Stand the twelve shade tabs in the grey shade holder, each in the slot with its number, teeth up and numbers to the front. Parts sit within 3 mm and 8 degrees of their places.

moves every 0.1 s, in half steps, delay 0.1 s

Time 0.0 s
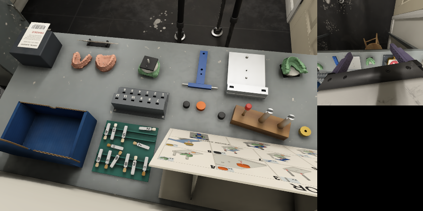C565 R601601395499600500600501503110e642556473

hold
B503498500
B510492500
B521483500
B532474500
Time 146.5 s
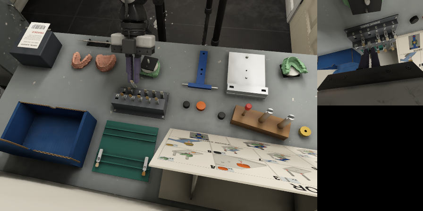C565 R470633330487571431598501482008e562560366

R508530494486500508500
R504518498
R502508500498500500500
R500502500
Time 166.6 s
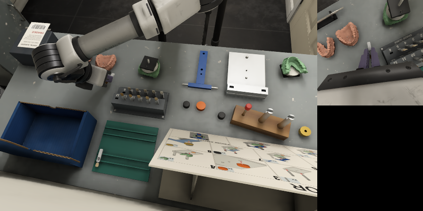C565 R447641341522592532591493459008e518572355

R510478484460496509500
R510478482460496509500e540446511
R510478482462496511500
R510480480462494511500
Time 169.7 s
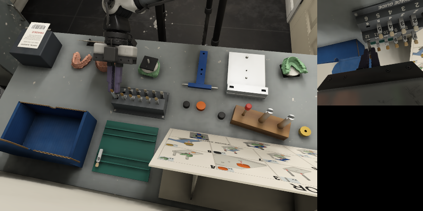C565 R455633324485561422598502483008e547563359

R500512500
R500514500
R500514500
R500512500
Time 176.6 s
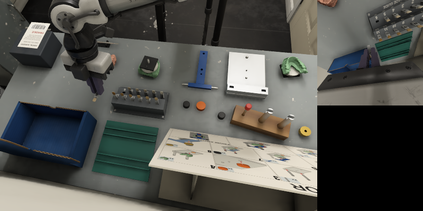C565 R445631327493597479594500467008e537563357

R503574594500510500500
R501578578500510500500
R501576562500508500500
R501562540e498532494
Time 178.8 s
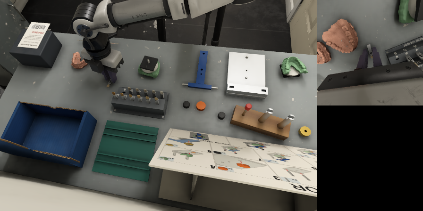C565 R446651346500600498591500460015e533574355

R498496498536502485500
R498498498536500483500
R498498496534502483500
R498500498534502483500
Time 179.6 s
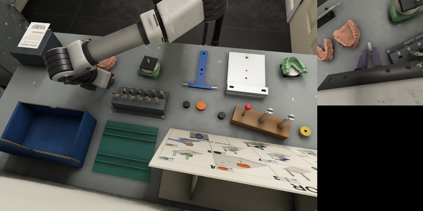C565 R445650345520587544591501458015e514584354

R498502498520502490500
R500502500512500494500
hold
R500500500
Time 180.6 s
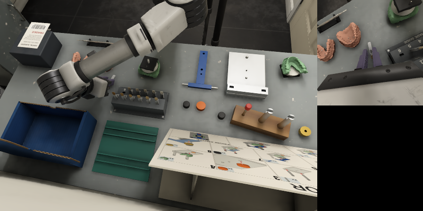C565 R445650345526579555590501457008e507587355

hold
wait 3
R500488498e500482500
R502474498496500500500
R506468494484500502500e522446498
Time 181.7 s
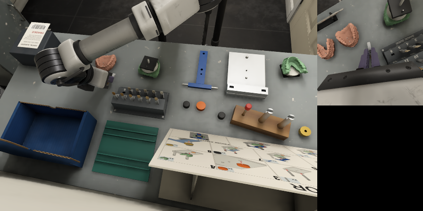C565 R448644342522591536591494459008e517573354

R518486484460496509500
R518486484460496509500e554468505
R516488482460496509500
R514488484460496511500
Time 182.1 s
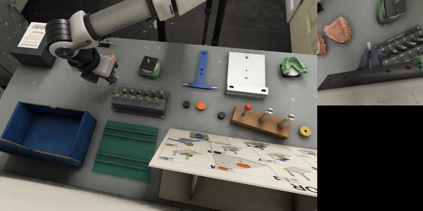C565 R451641339516598510593489464008e527566356

R512488486460496511500
R512488488462496511500
R510488488462496511500
R510490490462496513500e534474513
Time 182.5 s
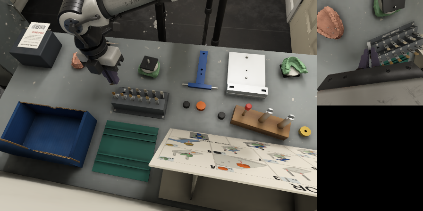C565 R453638336508598484595487470008e535558358

R508488492460496513500e532482512
R508490492460496515500e532498508
R508492492462496515500e534516501
R508496494462498515500e530520500
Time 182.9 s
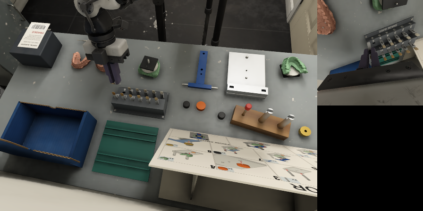C565 R455636334500591458597489476008e542557360

R508496494462498515500e522510502
R510498494460498515500
R510498492462496517500
R510502492462498517500
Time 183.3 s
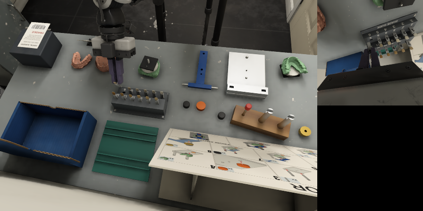C565 R457636333492576435598494480008e545558360

R510504492466498517500
R508508496474500512500
R506508496484500506500
R504508498492500502500
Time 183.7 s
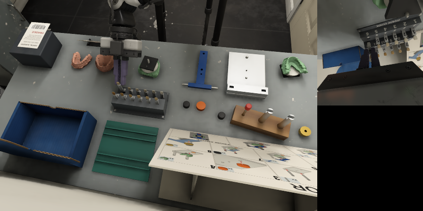C565 R458637332486562423598499482008e546562360

R502506498
hold
hold
hold
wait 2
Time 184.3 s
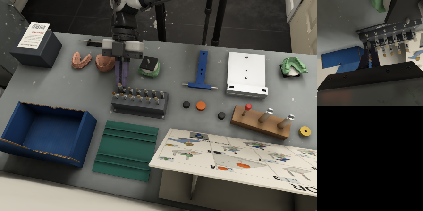C565 R458638332486561422598499482008e546562359

R500502500
R500506500
R500508502
R500508500
R500508500
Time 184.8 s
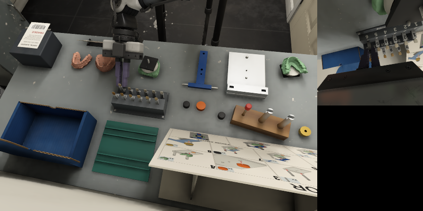C565 R458639332486561422598499482008e546563359

R500510500
R500512500
R500514500
R500514500
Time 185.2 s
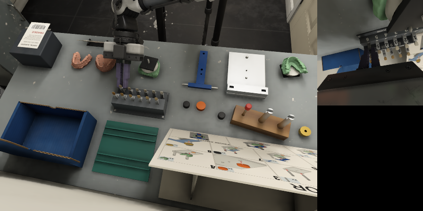C565 R458641332486561422598499482008e545565359

R500512500
hold
R500502500
hold
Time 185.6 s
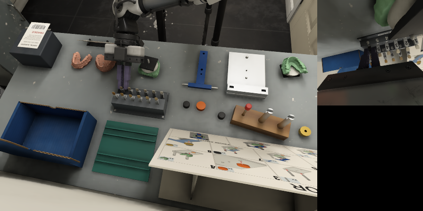C565 R458643332486561422598499482008e545566358

hold
R500500500500500500510
R500500500500500500508
hold
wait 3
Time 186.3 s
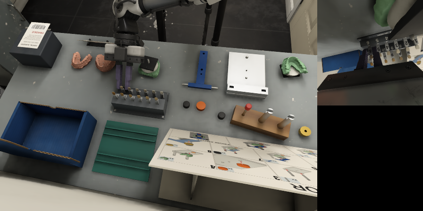C565 R458643332486561422598499482016e545566358

R500496504
R502488512
R504468522
R510444528
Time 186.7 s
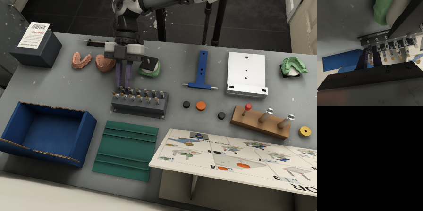C565 R459640334486561422598499482016e546564359

R514424528
R518418526e536456523
R516428520e540480519
R514450512e534502511
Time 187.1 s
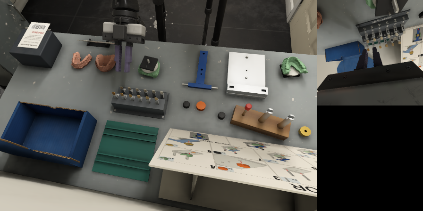C565 R462625339486561422598499482016e552556363

R506472504e520510504
R502488500e508506500
hold
hold
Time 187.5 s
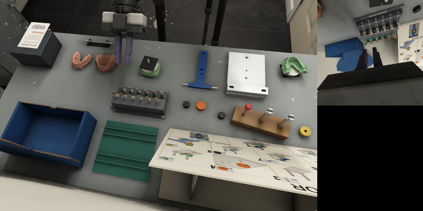C565 R463621339486561422598499482016e554557364

hold
hold
hold
hold
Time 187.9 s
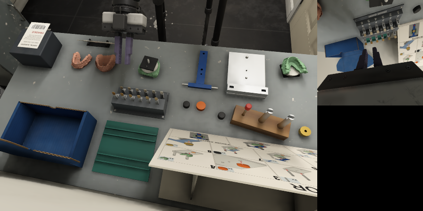C565 R463621339486561422598499482016e554557364

hold
hold
hold
hold
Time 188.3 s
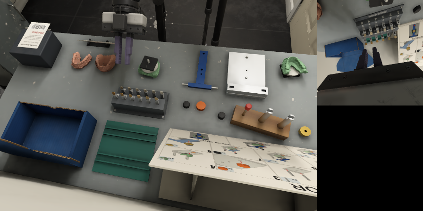C565 R463621339486561422598499482016e554557364

hold
hold
hold
hold
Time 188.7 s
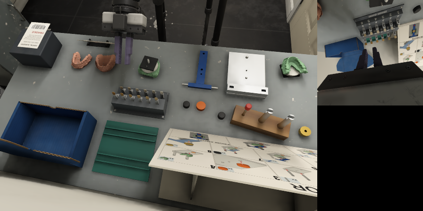C565 R463621339486561422598499482016e554557364

hold
hold
hold
hold
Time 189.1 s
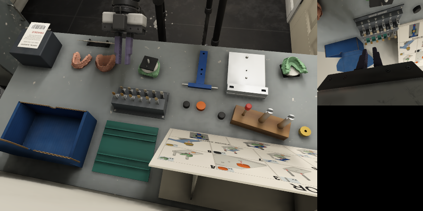C565 R463621339486561422598499482016e554557364

hold
hold
hold
hold
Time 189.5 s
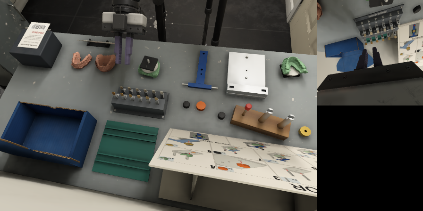C565 R463621339486561422598499482016e554557364

done
